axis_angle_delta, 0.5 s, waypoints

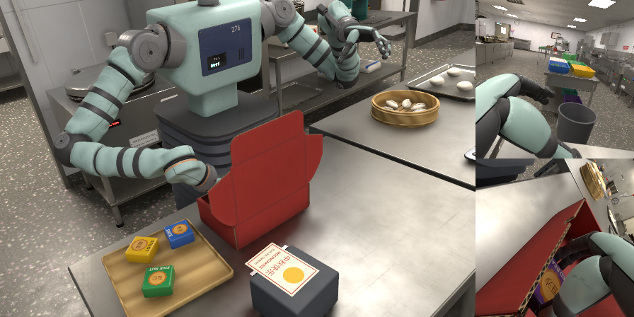R 355 -224 26, 19 8 -98, -3 100 7, 65, tips 12 -2 105, 18 77 106, 4 76 106. L 472 106 342, 43 -76 -49, -90 -37 -22, 81, tips 13 10 103, 18 -89 104, 3 -89 105. Base. Camera 988 -640 591, -71 50 -49, 62 78 -10

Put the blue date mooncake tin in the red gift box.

right position: 0.0 0.0 0.6; gripper: 7.6; thumb: 0.1 -0.4 0.0; index: 0.0 0.7 0.0; middle: 0.0 0.7 0.0
left position: 0.0 0.0 0.0
